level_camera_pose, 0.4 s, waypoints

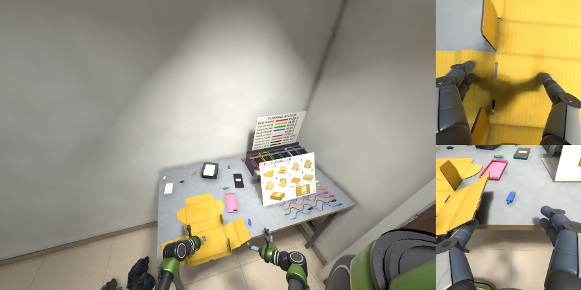R 215 923 390, -27 48 84, 94 -6 33, 107, tips 0 -62 145, 12 61 146, -12 61 147. L -144 935 370, -16 87 46, 97 4 25, 111, tips 0 65 146, 12 -63 146, -12 -64 147. Base. Head -13 37. Camera 1776, 0 60 80, 100 0 0
R554731347473548584594494533107t500500500i500500500m500500500 L464734342484587546597504525111t500500500i500500500m500500500 B500500500 E500500

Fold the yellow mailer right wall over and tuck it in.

R543721349462558572589502545107t500500501i500500501 L464736342482588545596507526096t500497500m500505501
